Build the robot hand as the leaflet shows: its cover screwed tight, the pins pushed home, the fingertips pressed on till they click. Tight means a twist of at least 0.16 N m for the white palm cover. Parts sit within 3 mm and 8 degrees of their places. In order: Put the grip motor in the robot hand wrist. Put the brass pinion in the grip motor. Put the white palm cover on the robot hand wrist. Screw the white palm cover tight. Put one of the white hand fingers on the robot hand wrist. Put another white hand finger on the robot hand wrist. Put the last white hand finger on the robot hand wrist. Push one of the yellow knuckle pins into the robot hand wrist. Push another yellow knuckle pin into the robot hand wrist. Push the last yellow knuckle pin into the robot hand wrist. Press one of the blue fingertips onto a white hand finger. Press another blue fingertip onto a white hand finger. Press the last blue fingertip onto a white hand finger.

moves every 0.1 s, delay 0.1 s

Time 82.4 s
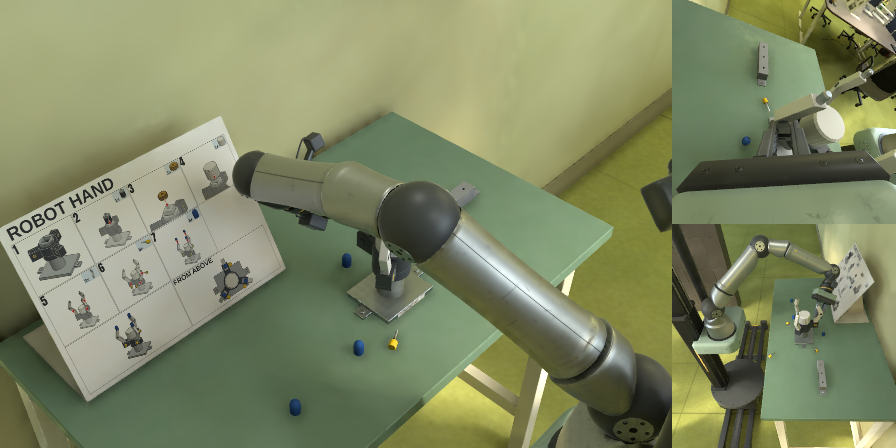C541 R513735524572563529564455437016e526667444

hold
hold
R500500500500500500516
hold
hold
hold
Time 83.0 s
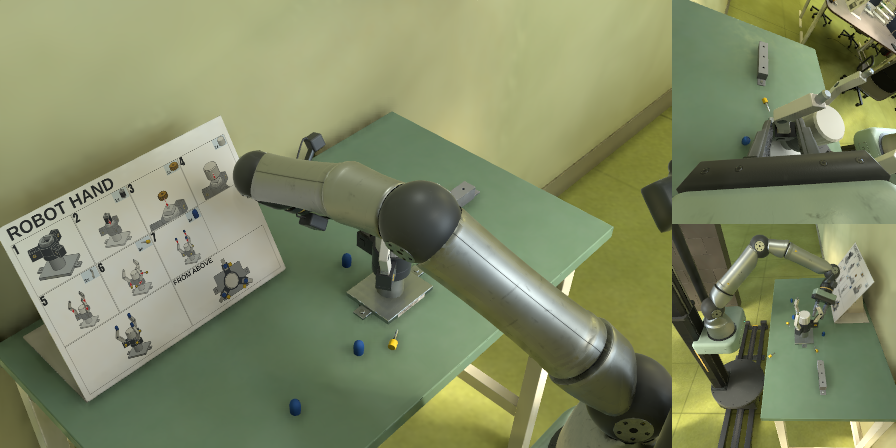C541 R513735524572563529564455437032e526666444

R498498499
R491492496
R483485495499500501500
R476477498498500503500
R475473505495500507500
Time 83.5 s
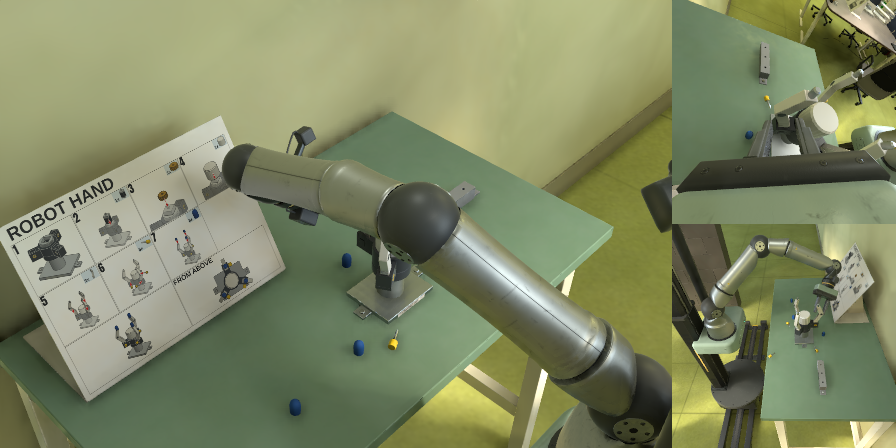C541 R506729523571565528565456438032e526667445

R482475518492500512500
R495481531488501517500
R511488537484501524500
R525495538482501529500
R535500535481502530500
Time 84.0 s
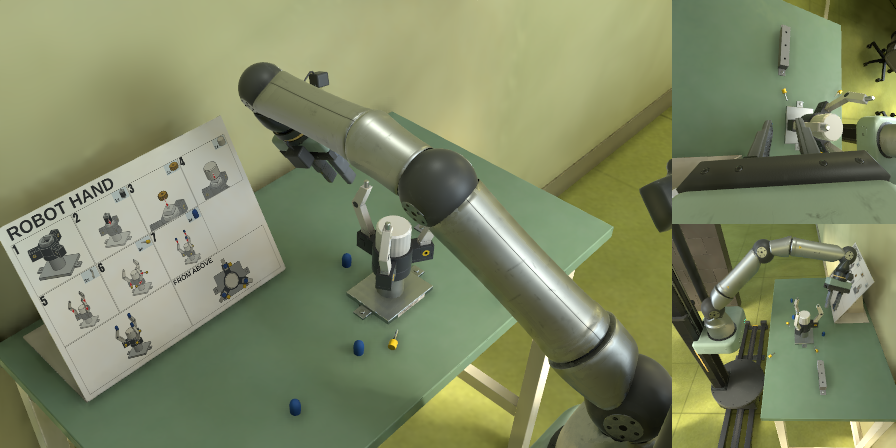C541 R506720538542591508579468447032e538663463

R538509531481501529500
R539522522483501528500
R535534512485501525500
R529544502489501519500
R523549495492501513500
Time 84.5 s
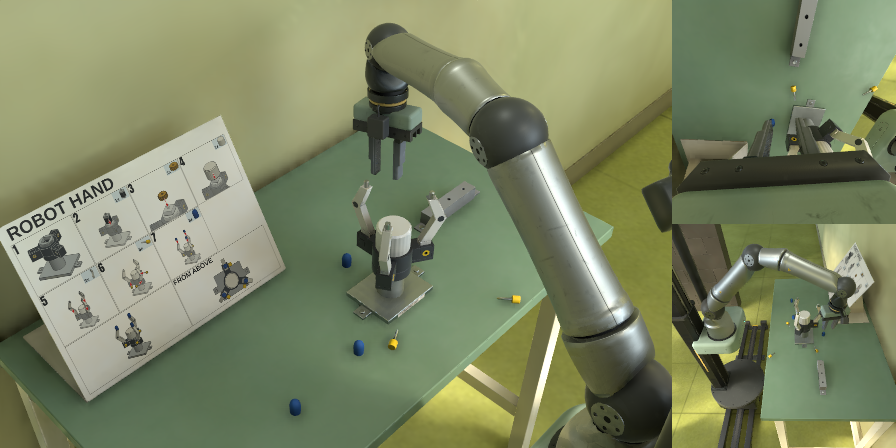C541 R525734548496598479587493451032e559657478

R519551491494500510500
R516548493495500508500
R510539495
R504527498499500502500
R501514499
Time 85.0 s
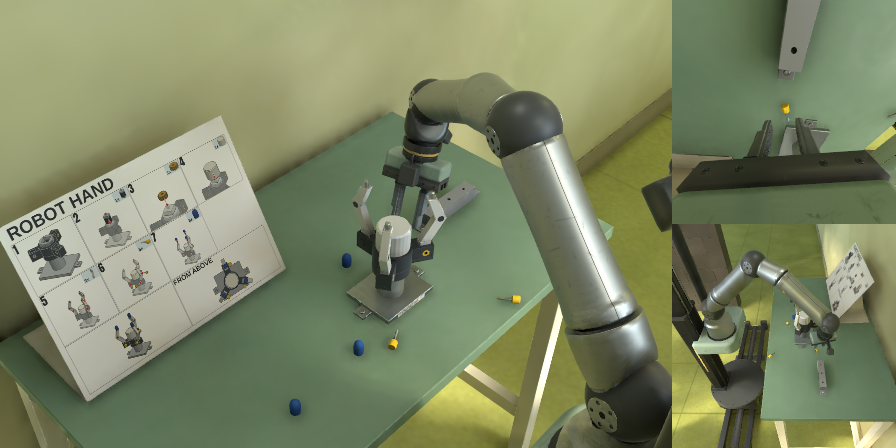C541 R532757545484594471587500451032e562660484

R501505500
hold
R500500500
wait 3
R500506500500494500500
R501512499500489500500
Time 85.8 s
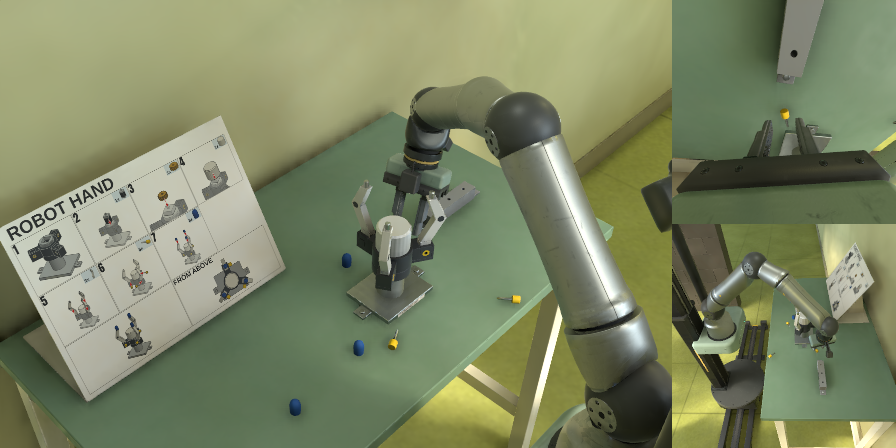C541 R532758545484594471588500452032e562661485

R501518499500491499500
R501520499500495499500
R499515500500498500500
R500506500500499500468
hold
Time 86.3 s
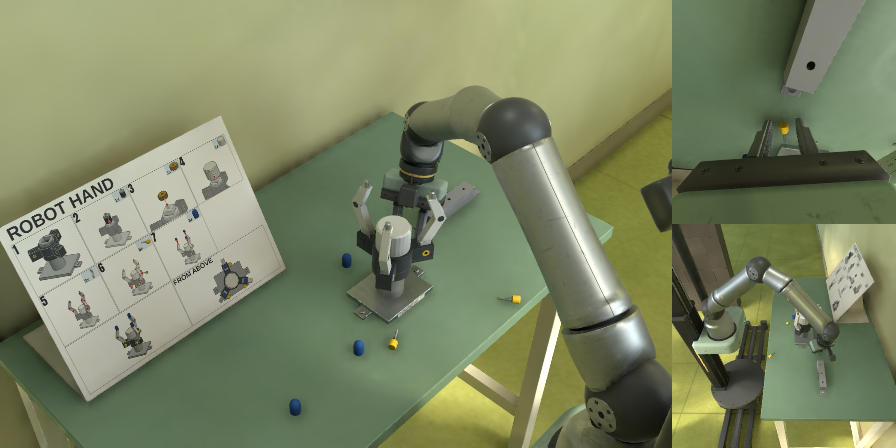C541 R533767544488594469593500463032e560665488

hold
hold
R500499500
R500490500
R500480500500502500500
